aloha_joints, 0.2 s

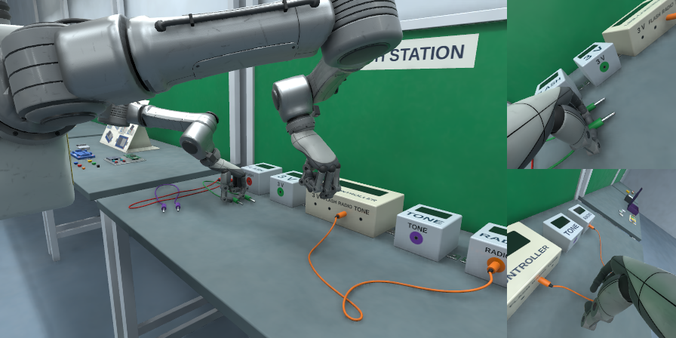R joints 92 58 -95 95 -95 92 -32, 597 -247 119, 6 21 -98, -3 -98 -21, 9, tips 17 33 122, 18 69 124, 6 47 80, -11 43 71. L joints 62 48 -68 103 -137 64 -113, 620 98 2, -1 -6 -100, -99 14 0, 0, tips 18 -39 122, 19 -64 123, 7 -47 80, -11 -43 71. Torso joints 670. Base. Camera -13 -731 376, 63 73 -25, 76 -65 0
[1.081, 0.846, -1.186, 1.791, -2.393, 1.125, -1.971, 0.00, 0.018, -0.039, 0.122, 0.019, -0.064, 0.123, 0.007, -0.047, 0.080, -0.011, -0.043, 0.071, 1.603, 1.016, -1.654, 1.664, -1.660, 1.600, -0.561, 0.09, 0.017, 0.033, 0.122, 0.018, 0.069, 0.124, 0.006, 0.047, 0.080, -0.011, 0.043, 0.071, 0.670, 0.000, 0.000, 0.000]

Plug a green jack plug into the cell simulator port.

[1.081, 0.845, -1.188, 1.790, -2.392, 1.126, -1.973, 0.00, 0.023, -0.076, 0.100, 0.027, -0.031, 0.098, 0.007, -0.047, 0.076, -0.011, -0.043, 0.068, 1.603, 1.016, -1.654, 1.664, -1.660, 1.600, -0.561, 0.09, 0.017, 0.033, 0.122, 0.018, 0.068, 0.123, 0.006, 0.047, 0.080, -0.011, 0.043, 0.070, 0.670, 0.000, 0.000, 0.000]
